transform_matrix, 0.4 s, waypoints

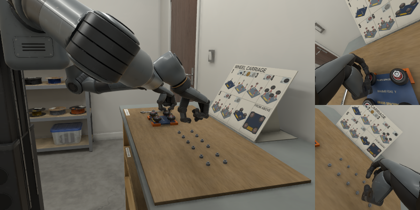R 510 -110 999, 0 0 -100, 98 19 0, 8, tips 17 29 108, 25 64 109, 6 43 75, -13 40 66. L 499 245 948, -1 -1 -100, -87 -49 1, 2, tips 17 -33 107, 25 -59 109, 6 -44 74, -13 -41 66. Base. Camera 243 -835 1243, 19 95 -23, 98 -19 0
right matrix: -0.193 0.981 -0.003 0.510 0.981 0.193 -0.002 -0.110 -0.001 -0.003 -1.000 0.999; gripper: 0.008; thumb: 0.017 0.029 0.108; index: 0.025 0.064 0.109; middle: 0.006 0.043 0.075; ring: -0.013 0.040 0.066
left matrix: 0.490 -0.872 -0.006 0.499 -0.872 -0.490 -0.009 0.245 0.005 0.009 -1.000 0.948; gripper: 0.002; thumb: 0.017 -0.033 0.107; index: 0.025 -0.059 0.109; middle: 0.006 -0.044 0.074; ring: -0.013 -0.041 0.066
base: 0.000 0.000 0.000

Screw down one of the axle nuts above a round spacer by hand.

right matrix: -0.188 0.982 -0.001 0.510 0.982 0.188 0.000 -0.110 0.000 -0.001 -1.000 0.998; gripper: 0.009; thumb: 0.017 0.028 0.108; ring: -0.013 0.041 0.066
left matrix: 0.656 -0.755 0.001 0.500 -0.755 -0.656 0.002 0.245 -0.001 -0.002 -1.000 0.948; gripper: 0.000; thumb: 0.018 -0.036 0.106; index: 0.025 -0.054 0.107; middle: 0.006 -0.043 0.072; ring: -0.013 -0.041 0.064
base: 0.000 0.000 -0.001
